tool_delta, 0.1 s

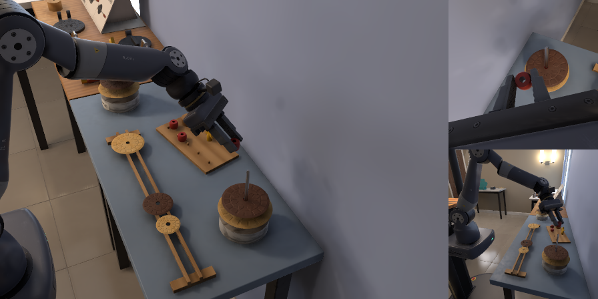R 40 658 796, 66 70 -26, -37 0 -93, 26. Base. Camera 1745, 2 65 76, 100 -3 0

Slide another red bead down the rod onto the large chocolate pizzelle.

R518530502492500508495 B500500500
